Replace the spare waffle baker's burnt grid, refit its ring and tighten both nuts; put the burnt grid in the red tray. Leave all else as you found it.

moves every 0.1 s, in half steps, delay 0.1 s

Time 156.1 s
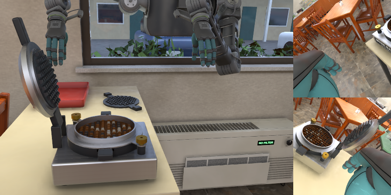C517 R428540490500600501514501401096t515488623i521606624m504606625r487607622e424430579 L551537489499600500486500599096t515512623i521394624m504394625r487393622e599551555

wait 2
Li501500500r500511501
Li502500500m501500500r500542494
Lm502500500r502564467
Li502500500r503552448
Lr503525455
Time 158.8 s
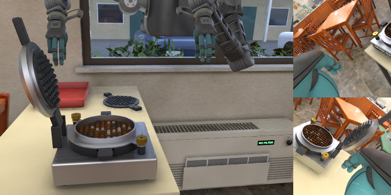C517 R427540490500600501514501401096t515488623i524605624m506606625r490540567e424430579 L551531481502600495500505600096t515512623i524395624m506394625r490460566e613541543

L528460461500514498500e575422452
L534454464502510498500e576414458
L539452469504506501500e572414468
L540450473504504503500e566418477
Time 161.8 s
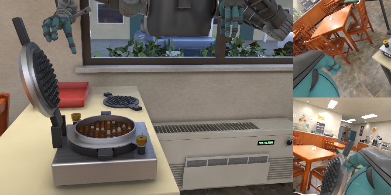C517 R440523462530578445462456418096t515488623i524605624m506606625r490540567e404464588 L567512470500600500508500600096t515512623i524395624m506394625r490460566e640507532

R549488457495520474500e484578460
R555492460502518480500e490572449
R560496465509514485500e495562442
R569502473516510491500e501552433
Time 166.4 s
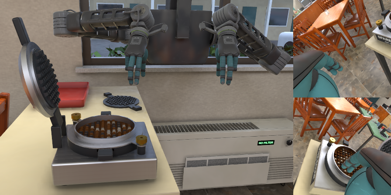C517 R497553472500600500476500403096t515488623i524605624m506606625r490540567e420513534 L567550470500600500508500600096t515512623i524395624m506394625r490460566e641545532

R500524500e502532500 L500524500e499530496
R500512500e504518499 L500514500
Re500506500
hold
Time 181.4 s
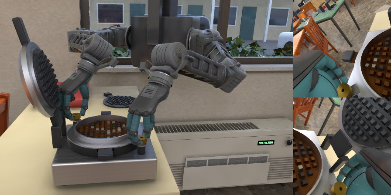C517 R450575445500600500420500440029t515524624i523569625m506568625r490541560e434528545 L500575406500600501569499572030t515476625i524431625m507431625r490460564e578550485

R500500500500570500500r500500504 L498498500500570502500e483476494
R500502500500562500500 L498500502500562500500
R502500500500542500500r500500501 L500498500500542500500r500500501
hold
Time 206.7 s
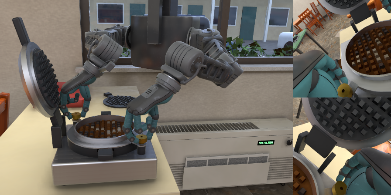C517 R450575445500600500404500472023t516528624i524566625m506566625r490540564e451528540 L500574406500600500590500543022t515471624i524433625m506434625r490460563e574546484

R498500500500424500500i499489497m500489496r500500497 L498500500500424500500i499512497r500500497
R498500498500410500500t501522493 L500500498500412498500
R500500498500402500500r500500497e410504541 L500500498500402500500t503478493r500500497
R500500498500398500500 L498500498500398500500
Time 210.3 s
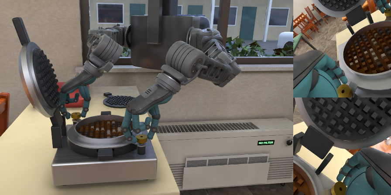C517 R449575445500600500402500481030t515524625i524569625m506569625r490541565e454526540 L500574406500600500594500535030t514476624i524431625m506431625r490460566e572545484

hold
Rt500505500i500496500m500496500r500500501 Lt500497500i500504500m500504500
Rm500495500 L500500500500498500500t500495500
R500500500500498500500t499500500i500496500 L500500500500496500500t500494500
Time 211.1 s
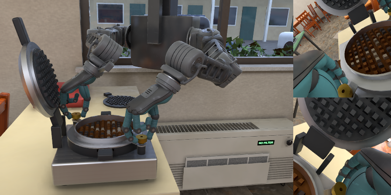C517 R449575445500600500403500477025t515525625i524565625m506565626r490541566e453526540 L500574406500600500592500539024t515473624i523434625m507433625r490460565e573545484

R500500500500470500500t501522494i499491498m499491497 L500500500500470500500t502479493r500500497e512520502
R498500500502444500500m500490496r500500497 L500500498500444500500t502479493i499511497m500511496r500500497
R496500499500426500500t502521493i498490497m500489496r500500497 L498500498500426500500i498511497
R498500498500412500500t502522493i498490497e400500539 L500500498500412498500r500500497
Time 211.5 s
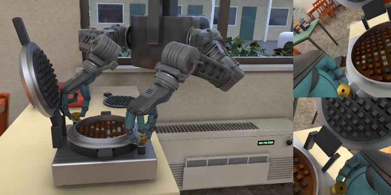C517 R450575445500600500417500445022t516528624i524564625m506565625r490541562e437526544 L500574406500600500573500568021t515471624i524435625m506435624r490460561e577550485

R498500500500402500500r500500497 L500500498500402500500r500499497
R498500500500400500500r500500497 L500500498500400500500
R498500500500400498500t501523493 L500500498500400500500
R500500498500404500500r500501497e460510525 L500500498500404500500m500509497r500499498
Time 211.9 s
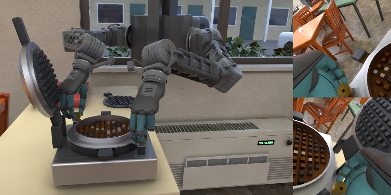C517 R450575445499600500464500407021t516528624i523565625m506565625r490541559e423528551 L500574406500600501520499598021t515472624i524435625m506435624r490459558e575550486

R500500498500410500500 L500502498498410498500
R500500498500414500500 L500502498500414498500e421468507
R500500498500418498500t500522493r500501499 L502502498500416498500r500499499
R500500498498434498500 L502502498500434498500
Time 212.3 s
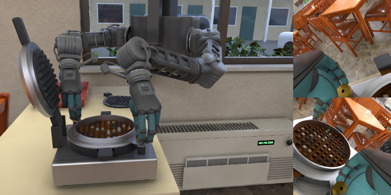C517 R450575445499600501535501406021t516528624i523565625m506565625r490542557e419532554 L500574406500600500449500586021t514472624i524436625m506435625r490458556e555544487

R500500498498464500500 L502502500500466498500
L502502500500490500500
hold
R500500498500500500500
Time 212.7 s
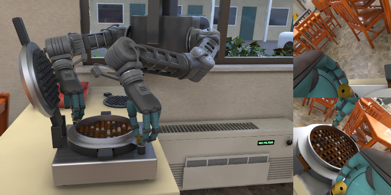C517 R450575445500600500549500413021t516528624i523565625m506564625r490542556e421533553 L500574406500600500436500577021t514472624i524436625m506435625r490457556e549541488

hold
Rt499522493r500501499
Lt504478493
hold
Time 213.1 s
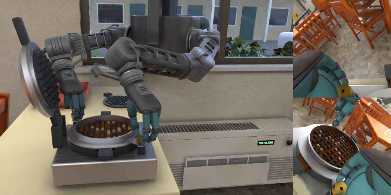C517 R450575445500600500550500413021t516528624i523565625m506564625r490543556e421533553 L500574406500600500437500577021t514472624i524436625m506435625r490457556e549541488

hold
hold
R500500498500502500500t499515496i499493498m500494498 L502502498500502500500t503485496i499506498m500506498
R500500498500510500500t500504499i500498499m500498499 L502502498500510500500t501497500i500502500m500501500
R500500498500538502500t500498500i500502500m500501500 L502502498500536500500t500501500i500498500m500498500
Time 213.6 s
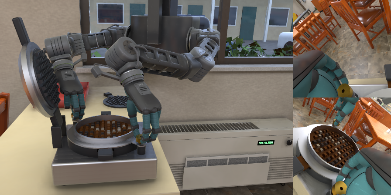C517 R450575445501600500549500413022t516527625i523565625m506565625r490543555e420533553 L500574406500600500438500578022t515472624i524435625m506435625r490457556e551542488

R500500500500566502500t500497500i500504500m500504500 L500502498500564500500t499503500i500497500m500497500
R500500500500580500500 L502500500500582500500m500497500
R500500500500586500500t501498500 L502498500500588500500i500498500
R502500498500590500500r500499501 L500498500500592502500
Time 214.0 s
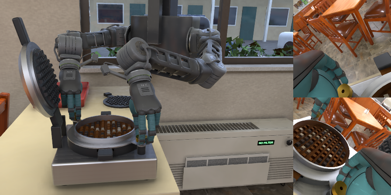C517 R449576445500600501504501400029t515524625i523568625m506568625r490543555e418529554 L500574406501600500479500598028t514476624i524433625m506432625r490457556e566549486

R502500498500596500500r500498504 L498498500502598502500r500501503e568508497
R500500500500600500500t499500500r500497506 L500498500502602502500
R500498500498600500500t499501500i500501500r500497507 L500496500500602502500t501500500r500501505
R500500500500596500500r500499506 L498498500500596502500i500499500m500499500r500501505
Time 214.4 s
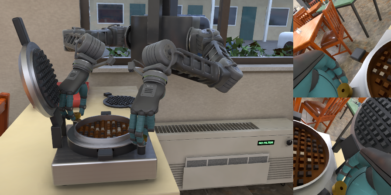C517 R450575445500600500438500421030t515523625i523568625m506569625r490541560e429527547 L500574406501600501548499588029t514476624i524432625m506432625r490458558e577550486

R500500500500582500500r500500504 L498498500500582502500r500501505
R500500500500570500500r500501503 L498496500500568502500
R500502500502562500500 L498498502500560502500r500501503e477470491
R502502502502542500500 L500500502500544500500
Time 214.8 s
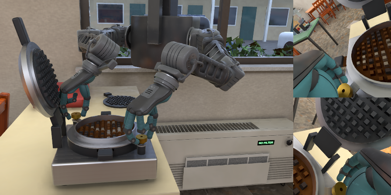C517 R449575445500600499407500463030t515524625i524569625m506569625r490540565e444527542 L500574406500600500585500553030t515476624i524431625m506431625r490459564e575548485

R502500502500518500500
Rm501501500
hold
Rt500501500i500499500m500498500 L500500500t500498500i499501500m500502500
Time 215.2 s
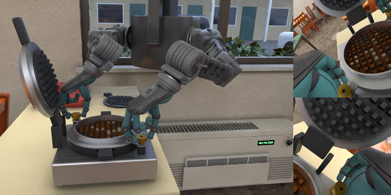C517 R449575445500600500402500481030t515524625i524569625m506569625r490541566e455527540 L500574406500600500594500535030t515476624i524431625m506431625r490460565e573545484

Ri500496500m500495500 Lt500495500i499504500m500504500
R500500500500496500500 L500500500500496500500m500504500
Ri500496500m500495500 Lt500499500m500504500
R500500500500496500500i500496500m500499500 L500502500500496500500t501494499i500501500m500502500
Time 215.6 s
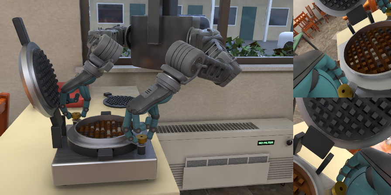C517 R450575445500600500402500480026t515524625i524567625m506566625r490541566e454527540 L500574406500600500593500536025t515474625i523433625m506433625r490460565e573545484

R502500500500494500500i500496500m500501500 L500502498500494500500t502485496i499504499m500505498r500499498
R502502500500494500500t501508499i500498500m500497499 L500502500500494500500t503477493i499508498m500509496r500500497
R500502498500474500500t501515496i499495498m500493497r500500497 L500500500500476500500t502477492i499509497e507522505
R500500498502448500500 L500500500500448500500t502477493i499511497m499510496r500500497
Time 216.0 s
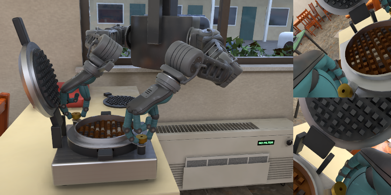C517 R450575445500600500403500476025t515525625i524565626m506565625r490541566e451527540 L500574406500600500592500540023t515472624i523434625m506434625r490460564e574545484

R498500502500428500500t502515496i499493498m500491497r500500497e398496530 L498500500500428500500t502483495i499508498m499508497r500500497e516520503
R498500500500414500500t501517495i499492497m499490496r500500497 L498500500500414500500t502484495
R500500500500404500500t501519494i499490497m499489496 L500500498500404500500t503481495i499509498m500509497r500500497
R500500500500400500500t500522493i498490497r500500497e418508543 L500500498500400500500t503479493i499510497m500510496
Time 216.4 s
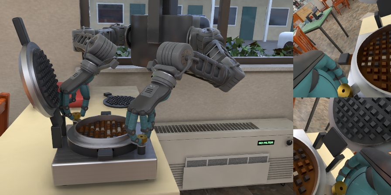C517 R450576445499600501431500428021t516527624i524564625m506564625r490541562e428527548 L500574406500600501556499583022t515472624i524434625m506434625r490460560e576551486

R500498500500400500500r500500497 L500502498498400500500t503477493r500499497
R500498500500404498500 L500502500498404500500
R500498498500408498500t499520494m500489496r500501497e473512521 L500502498500408500500
R500498498498412500500 L500502498500412498500r500499499e422462503
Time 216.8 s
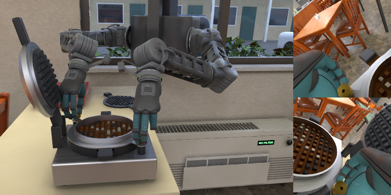C517 R450576445499600501495501400021t516528624i523565625m505564625r490541559e418530554 L500574406499600500489500599022t515472624i524435625m506435625r490459557e565549486

R500498498498416500500 L500502498500414498500
R500498498500428498500r500501499 L502502498500428498500
R500500498500458500500 L502502500500460498500r499498499
L502502500500486498500
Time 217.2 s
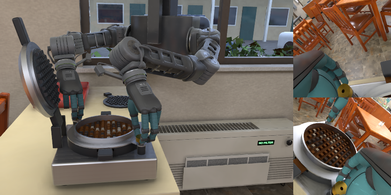C517 R450575445500600501544501410021t516528624i523564625m505564625r490542557e420533553 L500574406500600500441500581022t514472624i524435625m506435625r490458556e552543487

hold
hold
R500498500500502500500t499513496i499494498m500494497 L502502498500502500500t502486496i499506499m500506498
R500498500500510500500t500502500i500499500m500499500 L500502498500510500500t500498500i500501500m500501500
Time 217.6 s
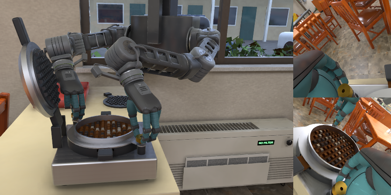C517 R450575445499600500550501413021t516527624i523564625m505563625r490542556e421533553 L500574406500600500437500577022t515472624i524435625m506435625r489456555e550541488

R498500498500536500500t500498500i500502500m500502500 L500502498500536500500t500502500i500498500m500498500
R498500500500564500500t500496500i500504500m500503500 L500502498502564500500t500503500i500497500m500497500
R500500500500580500500 L502500498502580500500
R502500500500586500500m500502500 L500498500500588502500i500499500e587526491
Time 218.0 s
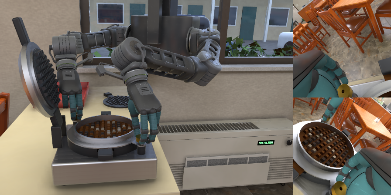C517 R450575445499600501527501404026t515525624i524567625m505566625r490542556e418532554 L500574406500600500457500590027t515475625i524433625m507433625r489456555e558546487

R502500498498592500500t501500500m500502500r500499501 L500498500500592502500i500501500
R502500498498598500500t500501500r500499505 L502498500500598500500
R500498500500600500500m501502500 L500496502500602502500i499500500r500502504
R498498500500600500500i500501500r500499506 L498498500502600502500i500499500m500499500r500501505
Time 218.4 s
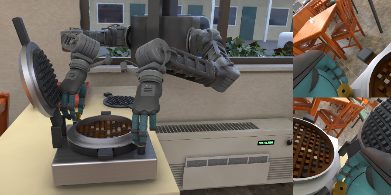C517 R450575445499600500462500408030t516523624i523568625m505568625r490542558e422527552 L500574406501600500522499598028t515476624i524433625m507432625r489456555e574550486

R500500500500596500500r500499505 L498498500502596502500r500501505
R502500500500582500500r500499504 L498496500500582502500r501501504
R502502500500570500500 L498498500500568502500i500499500r501502504e487476495
R500502500500562500500 L498498500500562502500r501502504
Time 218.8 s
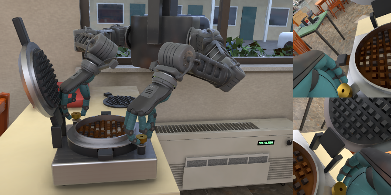C517 R450575445500600500410500457030t515524624i523569625m506569625r490540565e444527542 L500574406500600500582500558029t515476624i524432625m507431625r490458562e575548485

R502502502500542500500 L500498500500544502500r500501503
R502500502500518500500 L500500502r500500502
hold
Rr500500501 Lr500500501
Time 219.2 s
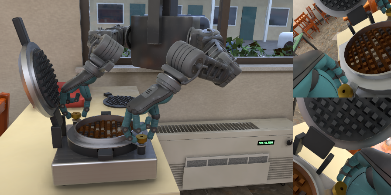C517 R450575445500600500402500481030t515524624i523569625m506569625r490540565e455527540 L500574406499600500594501535030t515476624i524431625m507431625r490460565e572545484

Ri500499500m500498500 Lt500497500i500501500m500502500
Ri500496500m500495500 Lt500495500i500504500m500504500
R500502500500496500500m500495500 L500500500500498498500t500495500
Ri500496500m500495500 L500500500500496498500t500500499i500504500m500504500
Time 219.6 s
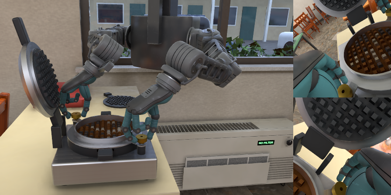C517 R450575445499600500402499480028t515524624i523567625m506567625r490540566e454527540 L500574406500600500593500536026t515474625i524433625m507433625r490460566e572545484

R500500500500496500500i500496500m500500499 L500500500500494500500t500501500i500504500m500499500
R500500500500494500500i500496500m500501500 L500500500500494500500i500504500
R500500500500494500500t500502500i500499500m500498500 L502500500500494500500t500498500i499500500m500501500
R500500500502474500500t501511498i499496499m500493499r500500498 L500500500500476500500t501490498i499503499m499506499r500500499
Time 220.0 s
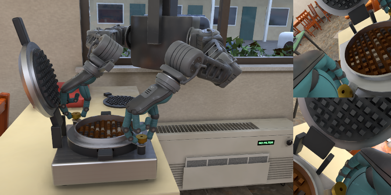C517 R449575445499600500403499477026t515524624i524564626m506566625r490540566e452527540 L500574406500600500592500539026t515475625i524436626m507432625r490460566e573546484

R502500500502448500500t501516496i499494498m500491497r500500497e414492521 L502502498500448500500t501487497i499505498m499507498r500500497e521530508
R500502502500428498500t501514497m500493497 L500502500500428500500t501489497i499506498
R500500500500416498500t500514496i499492497m500492496r500500497 L500500500500414500500t501488497i499507498m500506498r500500497
R502500500500406498500t499516495i499491497r500500497e406504542 L502500498498406500500t502485496i498508498m500507498r500500497e504508503
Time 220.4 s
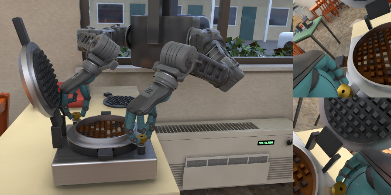C517 R450575445499600500415500447022t517526624i524564625m506563625r490540564e438526544 L500574406500600500575500566022t514473624i524436625m506435625r490460564e576550486

R502500500500400500500t499519494i499491497m500491496 L502500498500400500500t502483495i498509497m500508497
R502500500500400500500t499519494i498490497m500490496r500500497 L500500498500400500500t503481494i498510497m500509497r500500497
R500500500500404498500t499520494i498489497e456514528 L502502498500404500500t502480494i498511497r500500497
R500500500500410498500t499519494m499489496r500501497 L502500500500408498500t502479493m500509496
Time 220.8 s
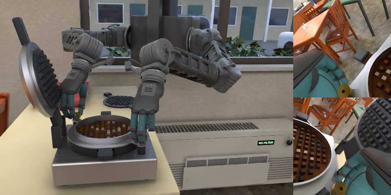C517 R450575445499600501479500402022t517527624i524564625m506564625r490540560e419529554 L500574406500600500505500600022t515473624i524436625m506436625r490460560e569550486

R500500498500414498500e493516507 L502502500500412498500r500499498e422468505
R500500498500418498500 L502502500498418498500r500499498
R502500500500428500500r500501498 L502502500498430500500
R500500500498458500500 L502502500500458500500
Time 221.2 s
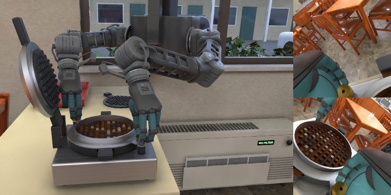C517 R450575445500600500539501408021t516527624i524564625m506563625r490541557e420532553 L500574406500600500446500584021t514472624i524436625m506436625r490459557e552543487

Lr500499499
hold
hold
Rt498520494r500501500 L500500500500500500500
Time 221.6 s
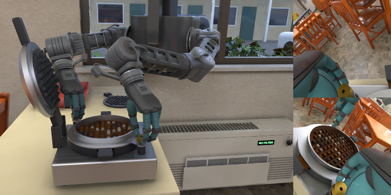C517 R450575445500600500550500413021t516527624i524564625m506563625r490542556e420533553 L500574406500600500436500577021t514472624i524436625m506436625r490458556e550541488

hold
hold
hold
L500500500500500500500
hold
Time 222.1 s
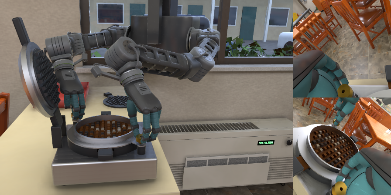C517 R450575445500600500549500413021t516527624i524564625m506563625r490543556e420533553 L500574406500600500436500577021t514472624i524436625m506436625r490458556e549541488

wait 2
R500500500502502500500t498517495i499491497m500492496 L500500500500504500500t502482495i499509497m500507497r500499500
R500500500502508500500t499507499i499496499m500496499 L502502498500512500500t501492498i499504499m500503499
R500500500500536500500t500499500i500501500m500501500 L502502498502538500500t500501500i500499500m500499500r500501500
R498500500500564500500t501497500i500503500m500503500 L500500500502564500500t500502500i500497500m500497500r500501500
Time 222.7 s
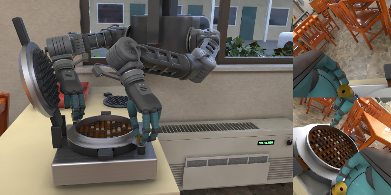C517 R450575445500600501545501410023t515526624i524564625m506564625r490543556e420533553 L500574406500600500441500581022t515473624i524436625m506436625r490457556e551542488

R498502502500580500500i500503500m500503500 L500500500500580500500t500502500i500496500m500497500
R500500500500586500500 L500500500500588500500
R502500500500590498500i500501500 L502500500500592500500i500499500m500499500e578518495
R502500498498596498500t500501500 L500498500500596500500i500499500m500499500r500500501
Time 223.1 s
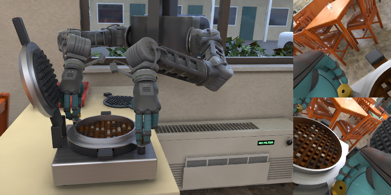C517 R450576445500600501479501402028t516524624i524567625m506567625r490543556e419528553 L500574406501600500504500600028t515476624i524432625m506433625r490458556e570550486

R500500498498600500500 L500498500502600502500i500499500m500499500r500501505
R500500500500602500500i500501500m500502500r500499503 L498498500502602502500m500499500r500502506
R502498500500596500500t499500500r500498505 L500498500500596502500r500502506
R502498500500582500500i500501500m500502500 L500498498500582502500r500500505
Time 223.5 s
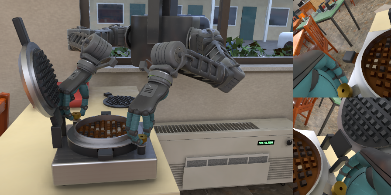C517 R449575445500600500420500440029t516524624i524568625m506568625r490542558e434526545 L500574406501600500569499572029t515476624i524431625m506432625r490460562e577550485

R502500500502570500500t499501500 L498500500500570502500m500499500r500500504e483476493
R500502500502562500500r500500501 L498500502500562502500
R502500500500542500500 L500500500500542500500
Rt501501500
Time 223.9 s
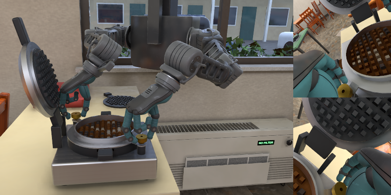C517 R450575445500600500403500477030t515524624i524569625m506569625r490541561e450526540 L500574406500600500592500539030t515476624i524431625m506431625r490460566e574546485

Rr500500502
R498502502r500499503 L498500502500500500500
Rm501500500
Rt499500500i500497500m501496500r500499503 Lt500497500i500503500m500502500
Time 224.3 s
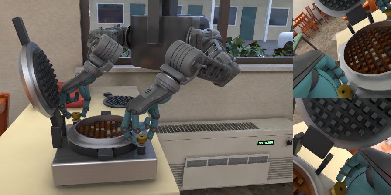C517 R450575445500600500402500480030t516524624i524569625m506569625r490540564e454527540 L500574406500600500594500535030t515476624i524431625m506431625r490460566e572545484

Ri500495500m501495500 L500500500500498500500t500496500i500504500m500504500
R500500500500498500500m500495500r500500502 L500500500500496500500t500496500i500504500
R500500500500496500500i500495500m500495500 L500500500500496500500t500501500i500505500m500504500
R500500500500494500500t500503499i499499499m500498499 L500500500500496500500t500498500i500501500m500500501
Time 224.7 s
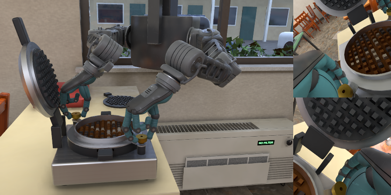C517 R449575445500600500402500480026t515524624i524565626m507565626r490540566e454527540 L500573406500600500593500537025t515474624i524434625m506434625r490460566e572545484

R500500500500494500500t501512497i499495498m499495497r500500498 L502502500500494500500t501489498i499504499m500503499r500500499
R502500500500492500500t502521494i498492497m499492496r500500497 L502502500500492500500t502479494i499507497m500507497r500500497
R502500500500472500500t502523494i499489497m499490496 L500502500500472500500t503476493i498510497m499510496e511520504
R500500498500446500500r500500497 L500500500500446500500t503479493r500500497
